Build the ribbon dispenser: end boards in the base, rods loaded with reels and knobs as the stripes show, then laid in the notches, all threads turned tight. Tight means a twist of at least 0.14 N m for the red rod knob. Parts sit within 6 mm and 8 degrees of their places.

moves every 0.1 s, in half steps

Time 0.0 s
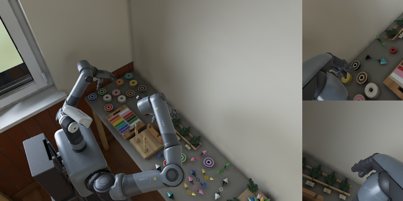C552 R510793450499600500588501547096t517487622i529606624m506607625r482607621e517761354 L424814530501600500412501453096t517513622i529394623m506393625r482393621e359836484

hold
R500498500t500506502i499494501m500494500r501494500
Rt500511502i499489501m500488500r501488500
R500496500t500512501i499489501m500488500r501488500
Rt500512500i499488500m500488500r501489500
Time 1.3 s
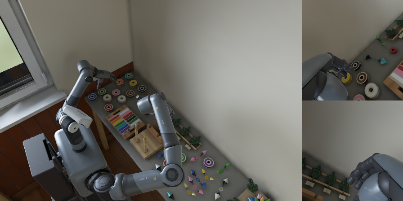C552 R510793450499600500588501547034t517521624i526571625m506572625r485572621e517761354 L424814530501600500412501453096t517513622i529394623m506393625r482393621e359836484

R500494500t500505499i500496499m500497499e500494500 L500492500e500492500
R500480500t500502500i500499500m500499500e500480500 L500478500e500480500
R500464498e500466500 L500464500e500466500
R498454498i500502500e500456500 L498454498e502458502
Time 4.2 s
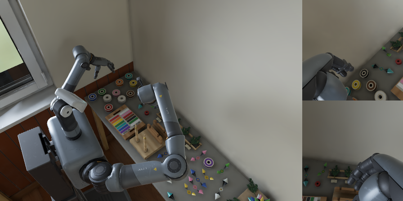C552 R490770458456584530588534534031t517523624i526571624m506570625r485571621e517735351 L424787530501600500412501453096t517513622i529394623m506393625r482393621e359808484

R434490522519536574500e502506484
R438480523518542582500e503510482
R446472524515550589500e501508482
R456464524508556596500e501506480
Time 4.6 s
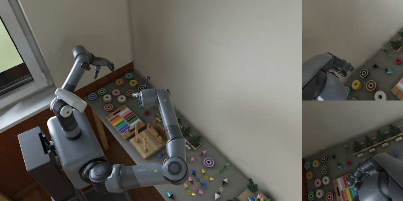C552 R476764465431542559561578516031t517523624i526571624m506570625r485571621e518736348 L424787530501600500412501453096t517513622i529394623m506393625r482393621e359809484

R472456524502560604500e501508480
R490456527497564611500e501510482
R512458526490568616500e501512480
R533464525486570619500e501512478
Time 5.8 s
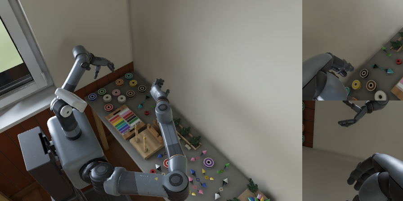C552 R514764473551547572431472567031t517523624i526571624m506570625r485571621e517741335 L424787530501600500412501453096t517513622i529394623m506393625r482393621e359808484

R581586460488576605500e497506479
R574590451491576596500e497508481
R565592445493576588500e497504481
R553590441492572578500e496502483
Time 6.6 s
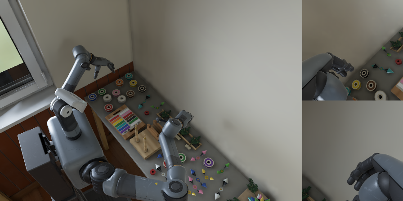C552 R536802449508596528564474572031t517523624i526571624m506570625r485571621e516744328 L424787530501600500412501453096t517513622i529394623m506393625r482393621e359809484

R511550451493544531500e497498493
R506544458494538525500
R505532466493528519500
R504520476494518511500
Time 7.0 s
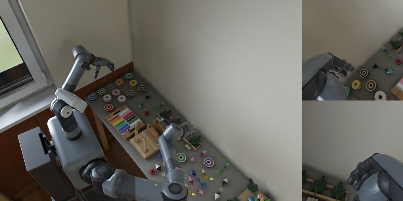C552 R538814437492597522588496546031t517523624i526571624m506570625r485571621e515744326 L424787530501600500412501453096t517513622i529394623m506393625r482393621e359809485

R502510488497510506500
R501504496
hold
hold
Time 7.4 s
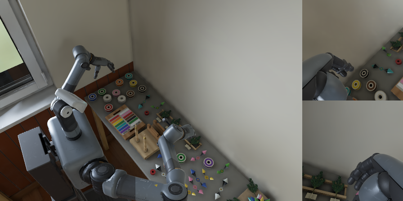C552 R538815436491597522591499542031t517523624i526571624m506570625r485571621e515745326 L424787530501600500412501453096t517513622i529394623m506393625r482393621e359809485

R485498518504498503500t500504500i500497500m500497500r500496500
R466500537507494505500t500506499i500498500m500499500
R454508552509490505500t501518495i499492498m500495498e511512532
R448516561511490506500t500501500i500501500m500499500e512518540
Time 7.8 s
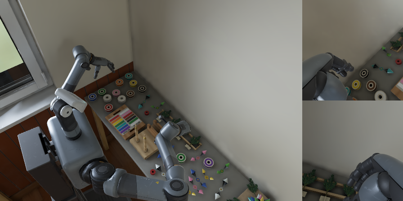C552 R532816443487596525589500546021t517530623i525567624m506568624r486568621e517747330 L424787530501600500412501453096t517513622i529394623m506393625r482393621e359808484

R444530564511488508500t501509498i500495499m500497499
R444544562513488510500t499492502i500502501m500501501
R448552561513490508500
R449560557511490508500i500502501
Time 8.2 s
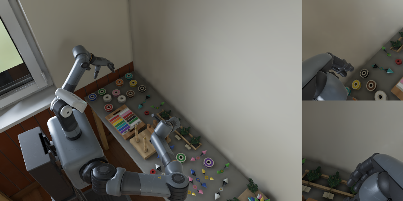C552 R518826459478592533584501554022t517528623i525567624m506567624r486567621e519757340 L424787530501600500412501453096t517513622i529394623m506393625r482393621e359809485

R451558553511490508500e497560544
R454556552511490506500e494556542
R461548543509492505500
R471538532507494505500
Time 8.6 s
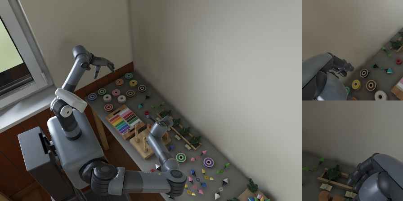C552 R510836469471588537580501559024t516527623i525567625m506567625r486567621e518769349 L424787530501600500412501453096t517513622i529394623m506393625r482393621e359809484

R485520518
hold
hold
hold
hold
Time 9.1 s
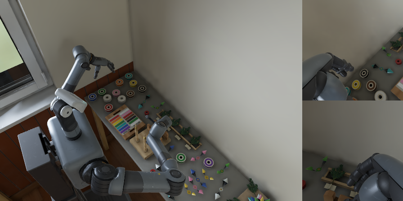C552 R508839471470587538580501560024t516527623i525567625m506567625r486567621e517772351 L424787530501600500412501453096t517513622i529394623m506393625r482393621e359809484

hold
R500510500
R500522500
R498532500
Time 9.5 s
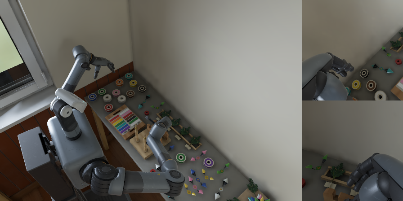C552 R508842471470587538580501560024t516527623i525567625m506567625r486567621e517774351 L424787530501600500412501453096t517513622i529394623m506393625r482393621e359809484

R500536500t500503500i500497500m500497500r500497500
R500534500t500505500i500495500m500495500r500495500
R500526498i500495500m500495500r500494500e495512503
R498514500t500504500i500495500m500495500r501494500
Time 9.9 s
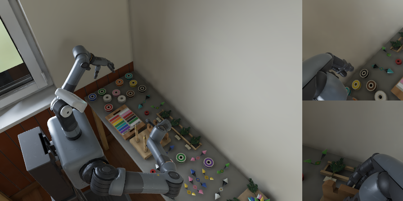C552 R508849471470587538580501560015t516531623i525562625m506562625r486562621e515779352 L424787530501600500412501453096t517513622i529394623m506393625r482393621e359809484

Rt500504500i500495500m500495500r501494500
Rt500504500i499495500m500495500r501494500
Rt500502500i499494500m500495500r500499500
Rt500501500i500498500m500499500r500498499
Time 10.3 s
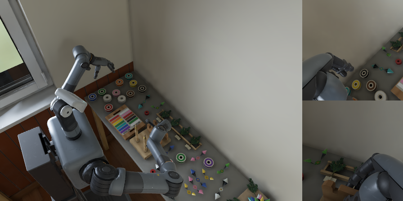C552 R507849471470587539580501560009t516532624i524557625m506558625r486558622e515779352 L424787530501600500412501453096t517513622i529394623m506393625r482393621e359809484

Rt502516495i499492497m500496498r500496498
Rt504531487i499485493m500493496r500495498
Rt506541479i498479489m500489494r500494498
Rt506539479
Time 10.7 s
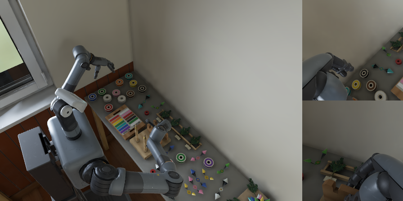C552 R507849471470587538580501560006t516535623i524557625m506557624r487557621e515779352 L424787530501600500412501453096t517513622i529394623m506393625r482393621e359809484

Ri498478489m500488494
R500498498
R500486498r501493497
R500470500
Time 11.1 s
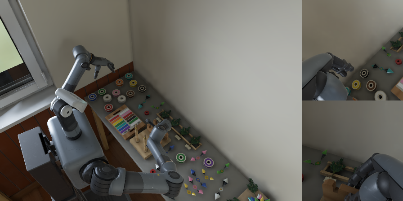C552 R508847471470587539580501560005t516535623i524557625m506557625r487557621e515778352 L424787530501600500412501453096t517513622i529394623m506393625r482393621e359809484

R500448500
R500428500
R500410500e515438492
R498402500e515424496
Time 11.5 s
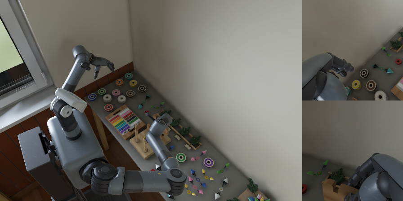C552 R508833471470587539580500560005t516535623i524557625m506557625r487557621e518769350 L424787530501600500412501453096t517513622i529394623m506393625r482393621e359809484

R494408499500494500500
R490420500500488500500
R481438503500478500500
R475452504498470500500
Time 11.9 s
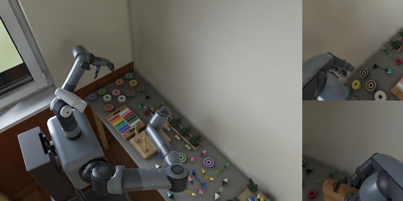C552 R504815471466587535572500570005t516535623i524557625m506557625r487557621e519755349 L424787530501600500412501453096t517513622i529394623m506393625r482393621e359808484

R469464505498466500500
R469472505498464500500e496442516
R467474505500464502500e493438519
R469472505500464500500e491440519
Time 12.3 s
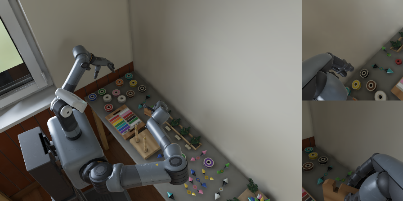C552 R497808472457587523550501587005t516535623i524557625m506557625r487557621e519743352 L424787530501600500412501453096t517513622i529394623m506393625r482393621e359809484

R467478505500464500500e488442528
R467490505498464500500e487452534
R467504505498464500500e491478535
R467518505498464500500e499516530
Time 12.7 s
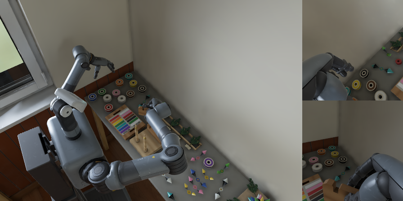C552 R490807473453588512528501596005t516535623i524557625m506557625r487557621e516734359 L424787530501600500412501453096t517513622i529394623m506393625r482393621e359808484

R465528505498462500500e506548527
R465534505500462500500e506562527
R465534505500462500500e502562527
R465532505500462500500
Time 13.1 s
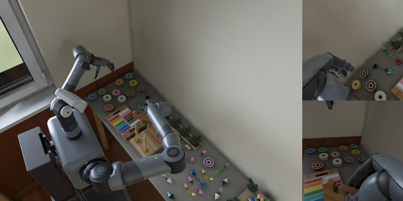C552 R481814474451587496496502600005t516535623i524557625m506557625r487557621e517746365 L424787530501600500412501453096t517513622i529394623m506393625r482393621e359809484

R465532507500464500500
R467534507500464500500
R465534505500464500500
R463534504500462498500
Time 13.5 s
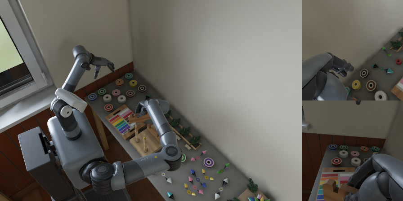C552 R473822475454587483468502595005t516535623i524557625m506557625r487557621e515758373 L424787530501600500412501453096t517513622i529394623m506393625r482393621e359809485

R465532505498464498500
R467532507498464500500e472528550
R467536507500464500500
R467538505500468500500
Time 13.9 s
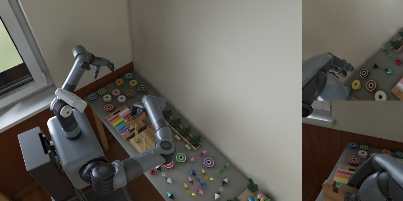C552 R466830476461587471443502582005t516535623i524557625m506557625r487557621e509766384 L424787530501600500412501453096t517513622i529394623m506393625r482393621e359809484

R473548502500474500500
R482560501500480498500
R490562500500490498500
R496554499500496500500
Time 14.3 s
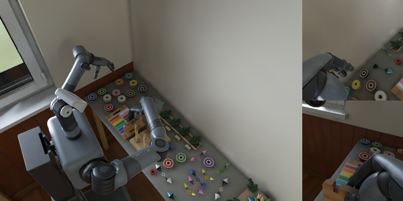C552 R463841476465587466434502575005t516535623i524557625m506557625r487557621e503774391 L424787530501600500412501453096t517513622i529394623m506393625r482393621e359809484

R500532500e489512508
hold
hold
Rt507537481i498477489m500487494r500494498
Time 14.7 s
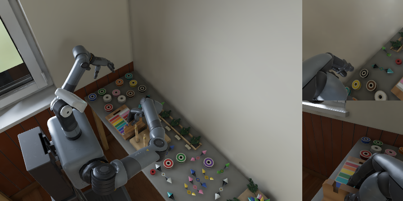C552 R462845476465587466433502575005t516535623i524557625m506557625r487557621e501775392 L424787530501600500412501453096t517513622i529394623m506393625r482393621e359809484

R500498500
hold
R500500500502500500500
R500500500504500503500
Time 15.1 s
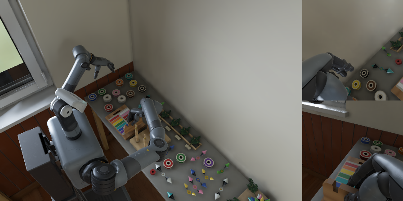C552 R462845476464587467433501575005t517535623i524557625m506557625r487556621e501775392 L424787530501600500412501453096t517513622i529394623m506393625r482393621e359809484

R500498500504500503500
R500498500504500503500
R500500498
R500504498502500502500
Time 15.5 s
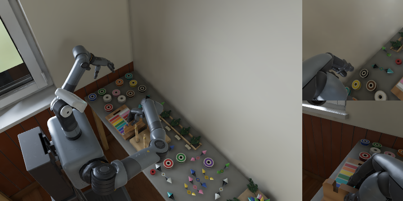C552 R463845476463588469433498575005t517535623i524557625m506557625r487556621e502776391 L424787530501600500412501453096t517513622i529394623m506393625r482393621e359809484

R500506500
R500506500
R500508500
R500510500
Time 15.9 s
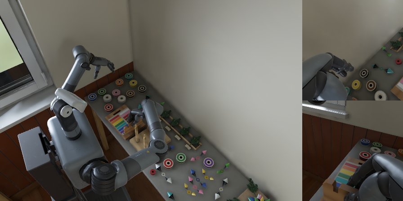C552 R462847476462587469433498574005t517535623i524557625m506557625r487556621e501778391 L424787530501600500412501453096t517513622i529394623m506393625r482393621e359809484

R500508500
R502510500
R502514498
R502518498
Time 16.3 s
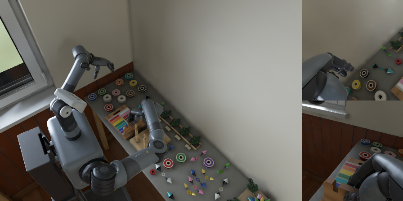C552 R462847477462587470433497574005t518535623i524558625m506557624r487555621e500778391 L424787529501600500412501453096t517513622i529394623m506393625r482393621e359809484

R502500498t504537481i498475488r500497499
hold
hold
hold
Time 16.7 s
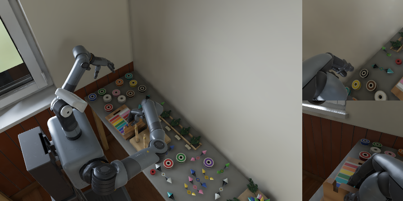C552 R462847477462587469433498574005t517535623i524558625m506557625r487556621e501778391 L424787530501600500412501453096t517513622i529394623m506393625r482393621e359809484

hold
hold
R502498498
R502492500
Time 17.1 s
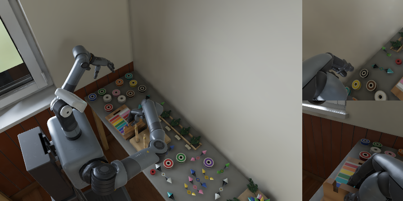C552 R462847476463587469433498574005t517535623i524558625m506557625r487556621e501778391 L424787530501600500412501453096t517513622i529394623m506393625r482393621e359809484

R500488500
R498488500
hold
hold
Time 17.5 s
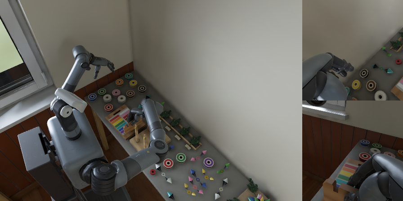C552 R462845476462587469433498575005t517535623i524558625m506557625r487556621e501777390 L424787530501600500412501453096t517513622i529394623m506393625r482393621e359809484

hold
R502498500500498502500
R502498500501494504500
R502500500501494504500
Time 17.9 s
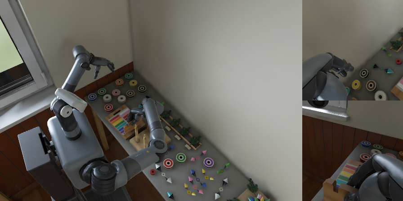C552 R463845476462587469431496573005t517535623i524558625m506557625r487556621e500778391 L424787530501600500412501453096t517513622i529394623m506393625r482393621e359809484

R504500501501494504500
R502500500501494504500
R500504500
R502506500
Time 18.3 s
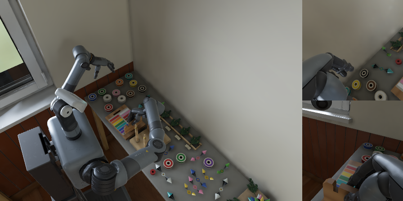C552 R463845477461586468429494570005t517535623i524558625m506557625r487556621e499779393 L424787530501600500412501453096t517513622i529394623m506393625r482393621e359809484

R500506500
R500508500
R500510500
R500510498
